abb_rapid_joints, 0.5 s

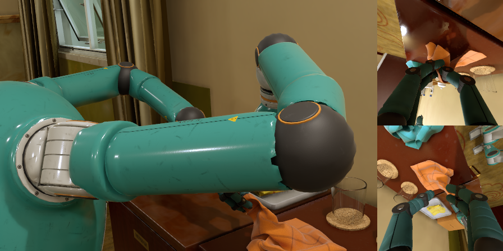R joints 89 87 -45 121 103 -86 -92, 447 -228 212, 17 21 -96, -87 49 -5, 22, tips 0 -20 145, 12 19 146, -12 19 147. L joints 108 46 -89 111 -106 33 120, 458 -104 86, 16 -65 -74, 93 35 -10, 0, tips 0 1 145, 12 0 145, -12 -4 146. Torso joints 422. Base. Camera -88 -822 520, 48 84 -26, 85 -52 -7
T_ROB_R: MoveAbsJ [89.0,86.6,-45.2,121.2,103.3,-85.6,-92.1], vmax, fine, tool0;
T_ROB_R: g_MoveTo 22.3;
T_ROB_R: Set_thumb [0.0,-20.2,145.3];
T_ROB_R: Set_index [11.5,19.0,146.4];
T_ROB_R: Set_middle [-11.5,19.4,146.7];
T_ROB_L: MoveAbsJ [107.7,46.1,-89.5,110.8,-106.5,33.5,119.8], vmax, fine, tool0;
T_ROB_L: g_MoveTo 0.0;
T_ROB_L: Set_thumb [0.0,1.4,145.2];
T_ROB_L: Set_index [11.5,0.5,144.7];
T_ROB_L: Set_middle [-11.5,-4.4,146.4];
Set_torso [422.3];
Set_base [0.0,0.0,0.0];

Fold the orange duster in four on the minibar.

T_ROB_R: MoveAbsJ [88.7,86.9,-45.0,120.8,104.0,-85.3,-93.2], vmax, fine, tool0;
T_ROB_R: g_MoveTo 33.4;
T_ROB_R: Set_thumb [0.0,-27.2,145.3];
T_ROB_R: Set_index [11.5,26.0,146.4];
T_ROB_R: Set_middle [-11.5,26.4,146.7];
T_ROB_L: MoveAbsJ [108.9,46.9,-89.4,110.9,-103.2,33.9,116.7], vmax, fine, tool0;
T_ROB_L: Set_thumb [0.0,-27.6,124.2];
T_ROB_L: Set_index [11.5,19.5,132.6];
T_ROB_L: Set_middle [-11.5,20.2,132.1];
Set_base [0.1,0.0,0.0];
